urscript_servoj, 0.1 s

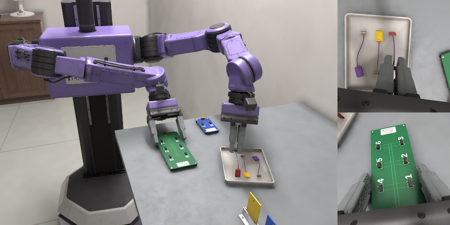R joints 102 -22 76 73 26 94 70, 500 234 21, 77 8 -63, 11 -99 0, 79. L joints 120 56 58 76 87 81 -31, 632 390 57, 32 -13 -94, -38 -93 0, 9. Torso joints 562. Camera 1236 74 519, -86 18 -48, 20 98 1
servoj([1.7827, -0.3848, 1.3313, 1.2827, 0.4516, 1.6320, 1.2255]) # right
rq_move(40) # right
servoj([2.0980, 0.9781, 1.0081, 1.3178, 1.5178, 1.4117, -0.5466]) # left
rq_move(231) # left
set_torso([0.562])

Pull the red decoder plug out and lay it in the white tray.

servoj([1.7827, -0.3860, 1.3296, 1.2818, 0.4503, 1.6323, 1.2262]) # right
rq_move(67) # right
servoj([2.0936, 1.0549, 0.9882, 1.4166, 1.4902, 1.3651, -0.5058]) # left
rq_move(255) # left
